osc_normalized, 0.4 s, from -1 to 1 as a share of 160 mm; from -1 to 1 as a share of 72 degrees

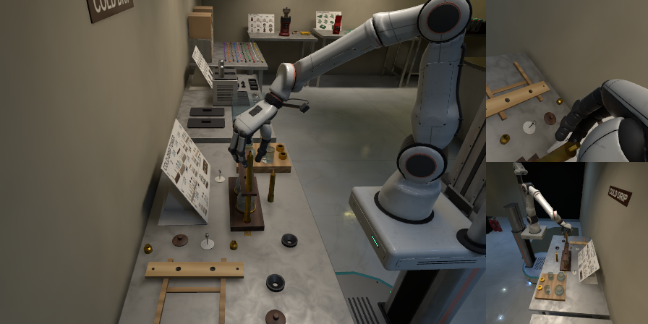R 523 -174 308, 1 -1 -100, 93 38 1, 31, tips 22 40 176, 34 93 178, 9 93 178, -14 57 94, -30 56 84. Base. Camera 618 702 840, -7 -85 -53, -100 6 3

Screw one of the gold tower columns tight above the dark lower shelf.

[0.006, -0.014, -0.004, 0.000, 0.004, 0.396, 0.63, -0.001, 0.021, 0.000, -0.003, -0.016, -0.006, 0.000, -0.013, -0.003, 0.000, 0.000, 0.000, 0.003, -0.001, -0.006, 0.000, 0.000, 0.000]
